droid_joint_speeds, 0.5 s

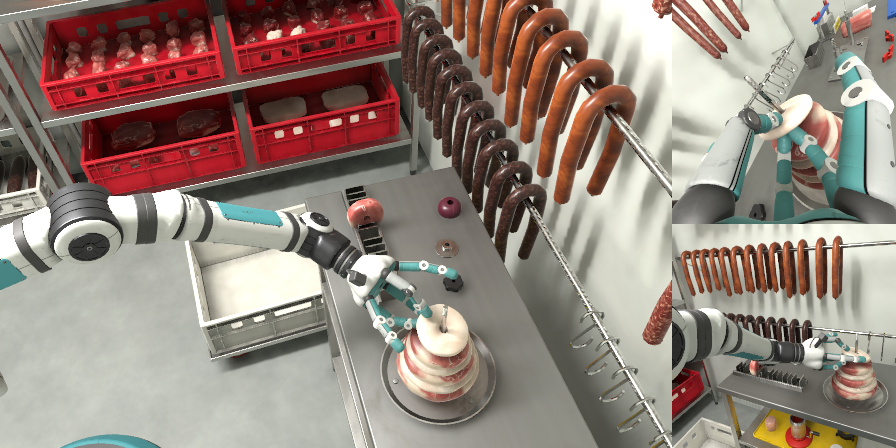R joints 16 74 53 -98 57 -55, 798 -427 174, 26 -94 -24, -6 23 -97, 14, tips 0 -16 147, 88 -29 145, 7 12 147, -8 12 146, -89 -29 145. Torso joints 798. Base. Camera 350 -848 1163, 36 53 -77, 78 -62 -6

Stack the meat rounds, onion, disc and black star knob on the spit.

[-0.09, -0.04, 0.16, 0.04, 0.06, 0.15, 0.73, 0.000, -0.032, 0.000, 0.038, -0.013, -0.023, 0.022, 0.029, -0.001, -0.020, 0.028, 0.001, -0.040, -0.013, -0.026, 0.000, 0.000, 0.000, 0.000]
